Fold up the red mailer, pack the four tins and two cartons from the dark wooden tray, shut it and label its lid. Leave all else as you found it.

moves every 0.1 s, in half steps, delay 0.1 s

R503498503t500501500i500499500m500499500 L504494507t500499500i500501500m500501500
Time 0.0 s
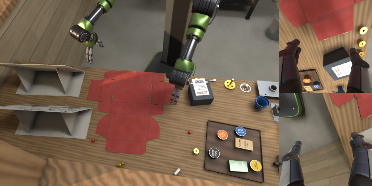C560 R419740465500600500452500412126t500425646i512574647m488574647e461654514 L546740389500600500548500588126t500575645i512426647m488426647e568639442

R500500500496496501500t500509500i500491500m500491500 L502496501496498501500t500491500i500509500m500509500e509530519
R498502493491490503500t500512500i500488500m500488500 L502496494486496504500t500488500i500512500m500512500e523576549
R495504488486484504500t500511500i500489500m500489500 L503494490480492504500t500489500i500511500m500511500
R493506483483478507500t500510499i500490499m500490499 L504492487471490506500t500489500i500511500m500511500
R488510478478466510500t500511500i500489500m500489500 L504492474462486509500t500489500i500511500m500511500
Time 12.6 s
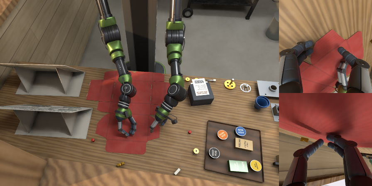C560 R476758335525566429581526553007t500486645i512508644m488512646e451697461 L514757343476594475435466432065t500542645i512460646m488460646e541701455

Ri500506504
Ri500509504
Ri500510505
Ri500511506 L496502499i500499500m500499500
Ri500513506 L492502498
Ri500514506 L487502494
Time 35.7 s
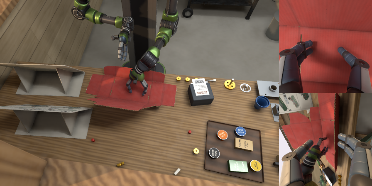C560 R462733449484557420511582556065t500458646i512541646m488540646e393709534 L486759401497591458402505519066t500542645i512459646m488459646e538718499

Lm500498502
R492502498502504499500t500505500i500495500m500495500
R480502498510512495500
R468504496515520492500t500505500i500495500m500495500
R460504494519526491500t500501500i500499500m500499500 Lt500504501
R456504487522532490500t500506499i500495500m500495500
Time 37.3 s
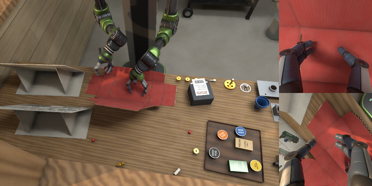C560 R431741419474595481573532561050t500466645i512533646m488533647e432719518 L486759401497591458402505519066t500542646i512459646m488459647e538718499

R430550385532512451500
R444550402529506446500
R462548424523502444500
R480540442519500445500
R494532458515498450500
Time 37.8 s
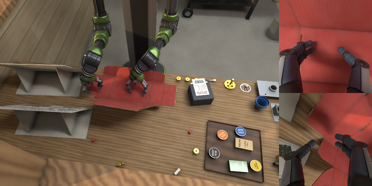C560 R421751399514599504579486559050t500466645i512533646m488533647e431715491 L486759401497591459402505519066t500542645i512459646m488459646e538718499

R505524470513498456500
R512518481510498461500
R523512486507500464500
R537506488500500466500
R545500497499506470500
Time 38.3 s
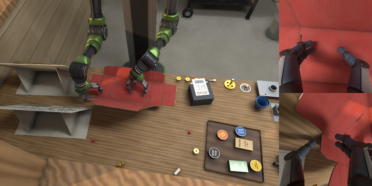C560 R425755394544589511570459558050t500466645i512533646m488533647e426711482 L485759401497591459402505519066t500542645i512459646m488459646e538718499

R540494506501514477500
R533492516507522485500
R525488522510528488500
R522486525511530491500
R522484525512530489500 Lt500505501
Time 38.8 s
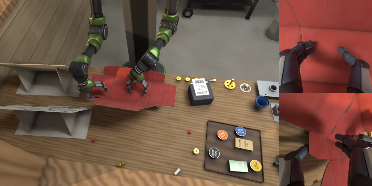C560 R432753398556583506573447544051t500465645i512533646m488533647e427713486 L485759401497591459402505519066t500542645i512459646m488459646e538718499

R523484521514530489500t500501500
R523482520514530488500 Lm500497502
R524482516513530485500
R526482512512530483500t500502500
R529484509510528482500
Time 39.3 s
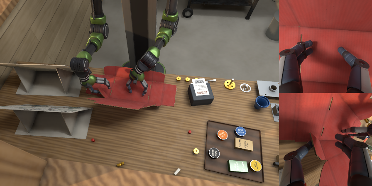C560 R438749402565576499575437521051t500465645i512533646m488533647e428714489 L486759401497591458402505519066t500542646i512459646m488459647e538718499

R531484507508528480500t500502500
R534486504505526476500t500503500 Lm500496501
R537490501502524473500
R539494495499524475500
R543498490495522474500
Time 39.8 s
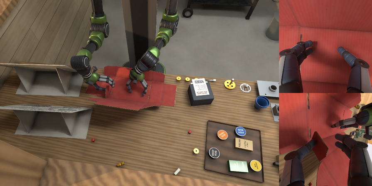C560 R446746402576564487565424504050t500466646i512533646m488533647e428715493 L485759401497591458402505520066t500542646i512459646m488459647e538718499

R543502482489522476500
R543506475482520478500
R539512468476518482500
R535516460472516489500
R525516466476512497500 Lt500506500
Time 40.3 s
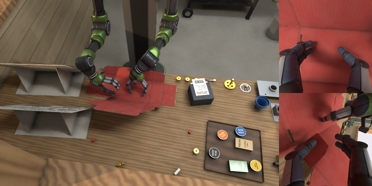C560 R455747396581548468553415507048t500467645i512533646m488533647e430717500 L485759401497591458402505520066t500542646i512459646m488459647e538718499

R513510479485508500500t500499500
hold
hold
hold
Rt500498501
hold
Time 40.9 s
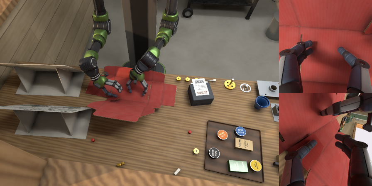C560 R456748393580546462553416510048t500467645i512533646m488533647e430717501 L486759401497591458402506519066t500542645i512459646m488459646e538718499

Lm500495501
Lt500505501
hold
Rt500499499
hold
Rt500498499
